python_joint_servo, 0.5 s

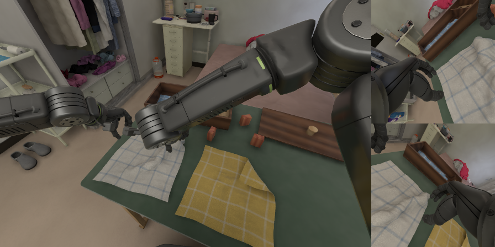R joints 122 -2 -114 113 79 -75 126, 417 75 95, 0 1 -100, 98 -19 0, 43, tips 13 12 104, 20 67 105, 5 67 105, -8 34 56, -18 33 50. L joints 121 75 -123 133 64 -58 54, 451 249 96, 0 0 -100, -98 20 0, 43, tips 13 -12 105, 20 -67 106, 5 -67 105, -8 -34 55, -18 -33 50. Torso joints 569. Base. Camera 132 10 480, 69 6 -72, 9 -100 0
right.servo_j([2.125, -0.030, -1.997, 1.966, 1.372, -1.314, 2.202])
right.gripper.move(0.043)
right.move_thumb(0.013, 0.012, 0.104)
right.move_index(0.020, 0.067, 0.105)
right.move_middle(0.005, 0.067, 0.105)
right.move_ring(-0.008, 0.034, 0.056)
right.move_little(-0.018, 0.033, 0.050)
left.servo_j([2.109, 1.303, -2.144, 2.313, 1.117, -1.009, 0.947])
left.gripper.move(0.043)
left.move_thumb(0.013, -0.012, 0.105)
left.move_index(0.020, -0.067, 0.106)
left.move_middle(0.005, -0.067, 0.105)
left.move_ring(-0.008, -0.034, 0.055)
left.move_little(-0.018, -0.033, 0.050)
torso.move(0.569)
base.move(0.000, 0.000, 0.000)

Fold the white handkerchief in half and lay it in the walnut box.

right.servo_j([2.076, -0.042, -1.941, 1.984, 1.351, -1.395, 2.228])
right.move_thumb(0.013, 0.011, 0.104)
right.move_ring(-0.008, 0.034, 0.055)
right.move_little(-0.017, 0.033, 0.050)
left.servo_j([2.118, 1.367, -2.151, 2.366, 1.104, -1.029, 0.930])
left.gripper.move(0.042)
